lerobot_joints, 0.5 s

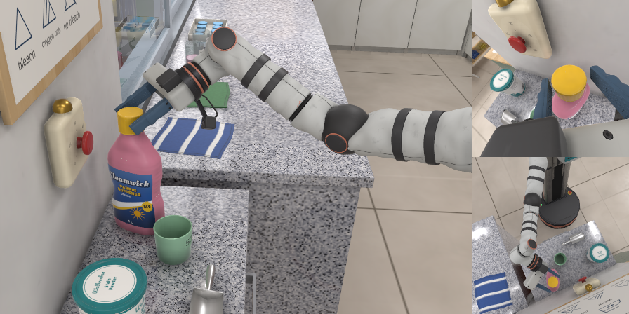R joints 64 33 53 63 -80 -47, 654 -354 252, 72 48 -50, 56 -83 1, 66. Torso joints 839. Camera 447 463 684, 2 -86 -51, -100 -4 3
{"j1.pos": 64.1, "j2.pos": 33.1, "j3.pos": 53.1, "j4.pos": 62.9, "j5.pos": -80.2, "j6.pos": -47.5, "grip.pos": 68, "t1.pos": 838.7}

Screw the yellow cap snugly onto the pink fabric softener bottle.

{"j1.pos": 52.1, "j2.pos": 31.9, "j3.pos": 72.4, "j4.pos": 54.0, "j5.pos": -73.3, "j6.pos": -28.7, "grip.pos": 68, "t1.pos": 838.4}
